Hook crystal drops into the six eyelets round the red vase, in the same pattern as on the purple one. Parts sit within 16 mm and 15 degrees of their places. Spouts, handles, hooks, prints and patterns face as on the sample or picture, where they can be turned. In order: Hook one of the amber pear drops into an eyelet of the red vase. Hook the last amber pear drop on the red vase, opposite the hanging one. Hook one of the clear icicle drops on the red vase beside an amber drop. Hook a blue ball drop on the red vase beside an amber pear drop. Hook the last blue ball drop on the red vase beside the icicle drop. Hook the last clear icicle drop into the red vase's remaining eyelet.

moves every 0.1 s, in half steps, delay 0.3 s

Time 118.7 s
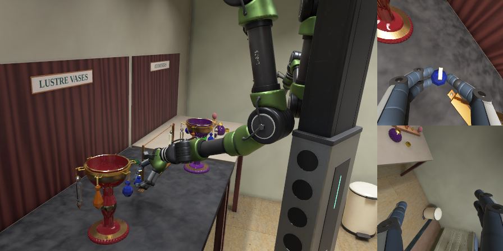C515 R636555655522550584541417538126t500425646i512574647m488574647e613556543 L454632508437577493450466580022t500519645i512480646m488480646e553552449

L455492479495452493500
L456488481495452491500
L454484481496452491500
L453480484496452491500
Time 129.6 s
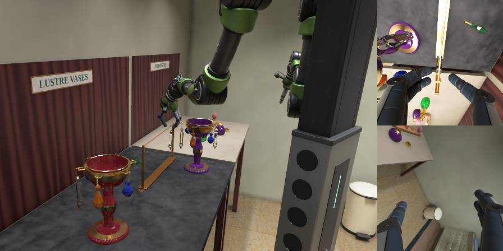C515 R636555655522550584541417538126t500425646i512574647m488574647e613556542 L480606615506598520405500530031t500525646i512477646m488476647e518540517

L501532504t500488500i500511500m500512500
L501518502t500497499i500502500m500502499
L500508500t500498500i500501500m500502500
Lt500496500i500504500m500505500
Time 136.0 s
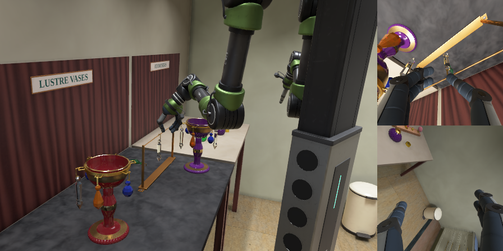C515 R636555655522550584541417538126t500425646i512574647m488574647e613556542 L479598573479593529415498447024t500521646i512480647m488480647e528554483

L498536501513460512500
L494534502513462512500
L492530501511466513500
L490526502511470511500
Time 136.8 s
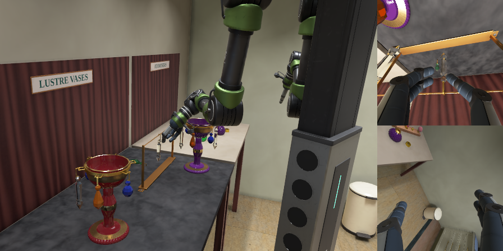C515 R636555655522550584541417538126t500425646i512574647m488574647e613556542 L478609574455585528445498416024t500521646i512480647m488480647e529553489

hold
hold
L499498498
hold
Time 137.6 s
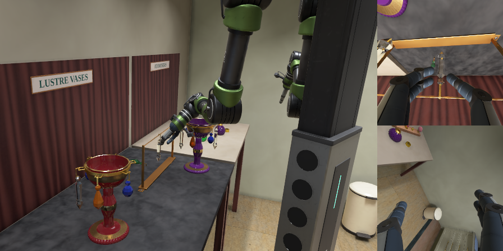C515 R636555655522550584541417538126t500425646i512574647m488574647e613556542 L476611575450582526454500411024t500521646i512480647m488480647e528552492

hold
L491512499503498501500
L481524501
L474536504
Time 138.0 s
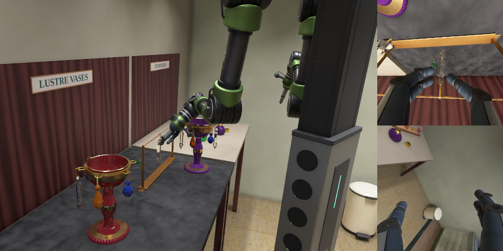C515 R636555655522550584541417538126t500425646i512574647m488574647e613556542 L476611575450582526454500411024t500521646i512480647m488480647e528552492

L473536508
L479534506
L483526507
L490516502
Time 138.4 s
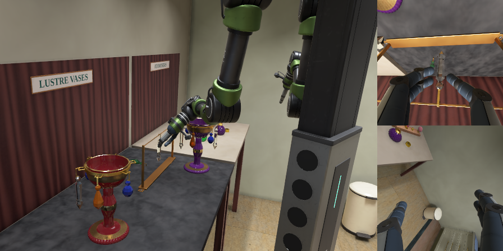C515 R636555655522550584541417538126t500425646i512574647m488574647e613556542 L473616575449582526455500411024t500521646i512480647m488480647e527552493

L494508500t500495500i500504500m500504500
L497504499t500494500i500505500m500505500
Lt500494500i500505500m500505500
Lt500496500i500505500m500505500
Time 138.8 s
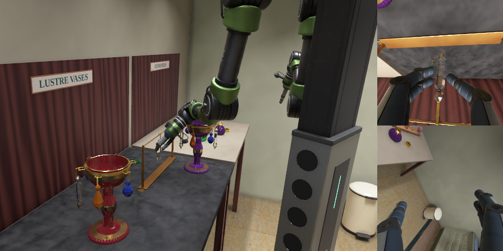C515 R636555656522550584541417538126t500425646i512574647m488574647e613556542 L470620577449582526455500411023t500520646i512481647m488481647e526550497

L499500498t500496498i500503499m500503499
Lt500493497i500505498m500505498
Lt500491496i500506497m500505497
Lm500505498
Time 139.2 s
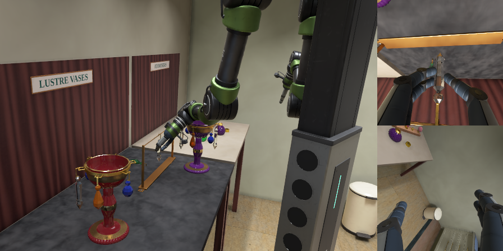C515 R636555655522550584541417538126t500425646i512574647m488574647e613556542 L470621577449582526455500411012t500515646i512485647m488486647e526550497

L501496497i500507498
L501490497t500496499i500505499m500502500
L501484497
L501480497m500503499
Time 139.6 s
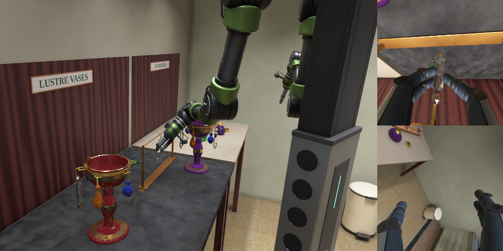C515 R636555655522550584541417538126t500425646i512574647m488574647e613556542 L470621577449582526455500411009t500512645i512486646m488488646e526550497

L503478497
L512480493
L521482488t500495498i500506498m500504499
L522486474500498500500t500494498
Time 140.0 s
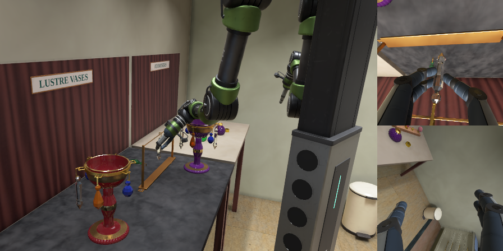C515 R636555655522550584541417538126t500425646i512574647m488574647e613556542 L470618577449582526455500411009t500513645i512486647m488487646e526551496

L517488461502494499500i500507497m500505498
L510490443504488499500
L503492426504486499500t500493498
L497492411504482499500
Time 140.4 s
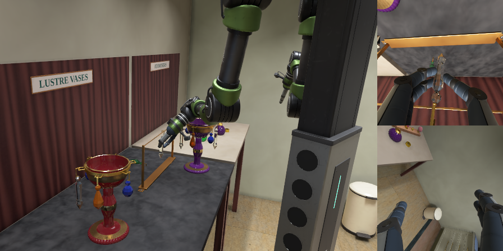C515 R636555656522550584541417538126t500425646i512574647m488574647e613556542 L473615574449582526455500410009t500512645i512486647m488488646e527552492

L491492400504480499500
L490494390504476499500
L487494383504476499500t500494498m500504499
L484494375504474499500t500495498
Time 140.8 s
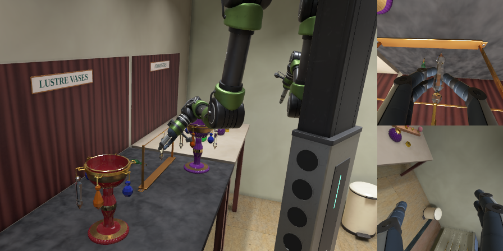C515 R636555655522550584541417538126t500425646i512574647m488574647e613556542 L473614560447582523464503407008t500512645i512486646m488488646e529555481

L482492372504472499500i500506498m500503499
L481492368502470499500
L480490366502468499500t500496498
L482490365502468499500
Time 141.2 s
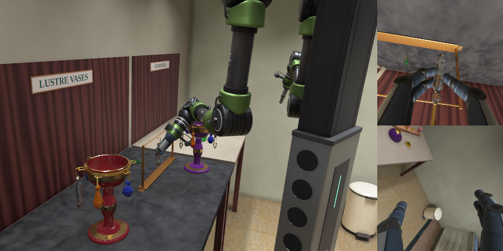C515 R636555655522550584541417538126t500425646i512574647m488574647e613556542 L471613540445582517479506402009t500512645i512486646m488488646e533556466

L483490367502466499500
L485490368500466500500t500495498
L487488372501466502500t500493498i500507498m500505499
L489486378501466502500i500508497m500505498
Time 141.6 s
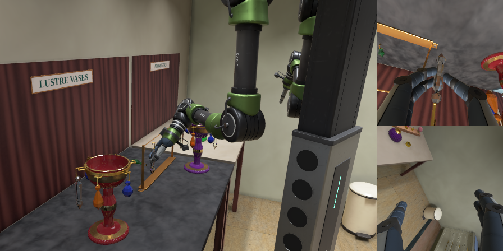C515 R636555655522550584541417538126t500425646i512574647m488574647e613556543 L467612517444583508497507400009t500513645i512486646m488488646e539555454

L492486385501466502500
L493486393498466501500t500494498
L494488402498468501500t500495498i500507498m500503499
L496488413498472501500i500506498
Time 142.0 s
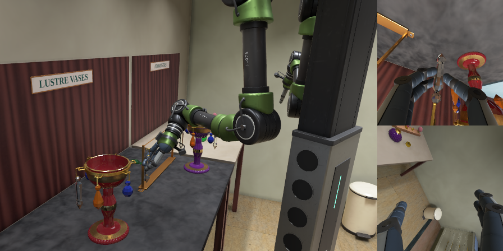C515 R636555655522550584541417538126t500425646i512574647m488574647e613556543 L465610495443582497517508402008t500512645i512486646m488488646e548553448

L498488423498474501500t500496498
L500490440496478501500
L499492453496480501500t500496499i500505498m500502499
L500494472498488501500i500506498m500503499
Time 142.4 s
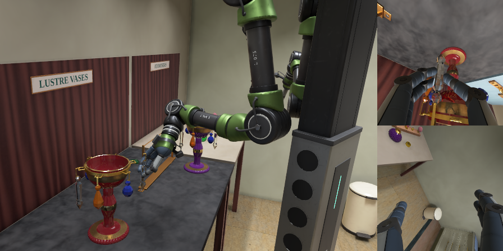C515 R636555655522550584541417538126t500425646i512574647m488574647e613556543 L464608480445582487534508406009t500513645i512486647m488488646e555551448

Lt500494498
hold
Lt500495498
hold
